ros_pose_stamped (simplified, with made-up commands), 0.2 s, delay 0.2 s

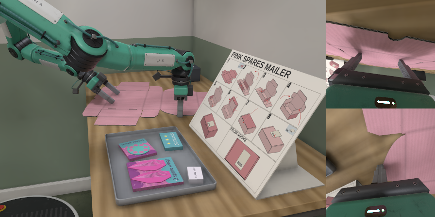R 712 -122 13, -1 0 -100, 29 96 0, 0. L 490 141 18, 72 -23 -66, 30 95 0, 110. Base. Camera 387 -1108 436, 24 90 -36, 97 -26 0
right_pose: {position: {x: 0.7125, y: -0.1216, z: 0.0125}, orientation: {x: -0.149, y: -0.989, z: 0.001, w: 0.003}}
right_gripper: {position: 0.0000}
left_pose: {position: {x: 0.4901, y: 0.1405, z: 0.0180}, orientation: {x: 0.138, y: 0.900, z: -0.063, w: 0.410}}
left_gripper: {position: 0.1100}
base: {forward: 0.0000, left: 0.0000, turn_left: 0.000}

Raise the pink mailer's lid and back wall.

right_pose: {position: {x: 0.7164, y: -0.1093, z: 0.0368}, orientation: {x: -0.148, y: -0.985, z: -0.088, w: -0.013}}
right_gripper: {position: 0.0002}
left_pose: {position: {x: 0.4878, y: 0.1424, z: 0.0054}, orientation: {x: 0.138, y: 0.906, z: -0.059, w: 0.396}}
base: {forward: 0.0000, left: 0.0001, turn_left: 0.000}
